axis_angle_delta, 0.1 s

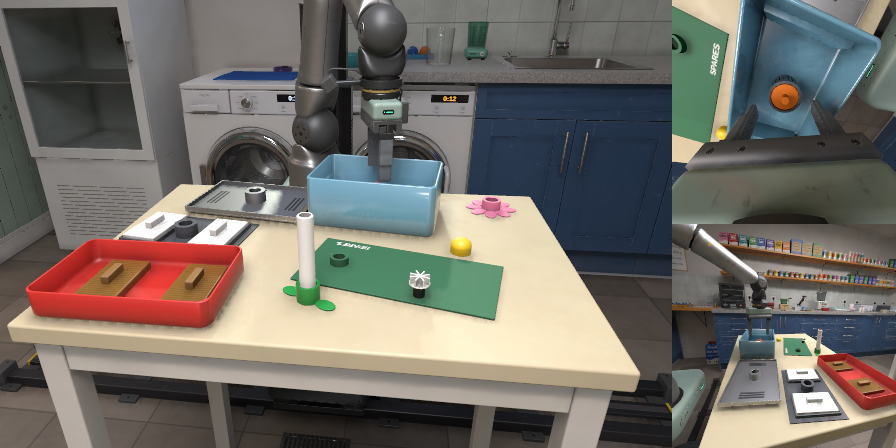R 401 180 95, 0 0 -100, -96 -28 0, 77. Camera 1230 224 360, -90 -13 -41, -14 99 -1

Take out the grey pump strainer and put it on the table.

position: -0.1 -0.3 -2.7
